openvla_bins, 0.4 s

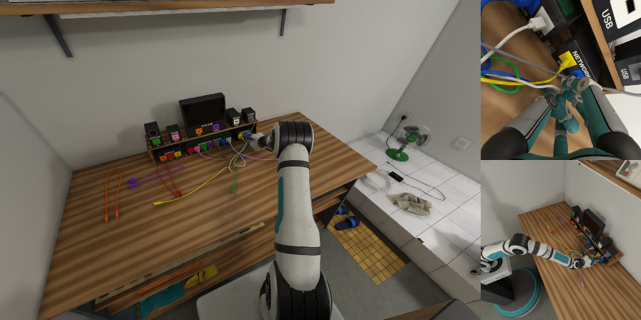R 60 -116 1138, -38 -14 91, 89 -33 32, 19, tips 0 28 100, 16 -5 147, 8 10 147, -7 10 146, -16 -5 147. Base. Camera 735, 0 -73 -68

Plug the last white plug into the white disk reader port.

126 127 129 128 128 128 31 128 128 128 128 128 128 128 128 128 128 128 128 128 128 128 128 128 128
